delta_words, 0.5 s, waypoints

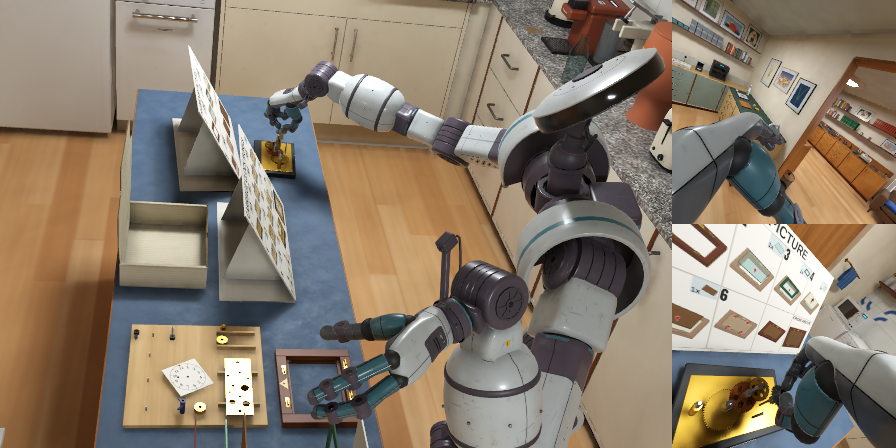R 26 1299 2279, 7 99 13, -86 0 51, 0, tips 24 46 133, 28 70 136, 9 54 85. L 107 787 776, -90 44 3, 9 11 99, 119, tips 21 14 152, 30 -130 154, 6 -130 154. Base. Camera 1396, 9 58 81, 99 -15 0

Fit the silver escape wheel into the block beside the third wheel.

R left 1 down 4 near 1 open 1t500502499i500498499m500500500 L right 0 B500500500
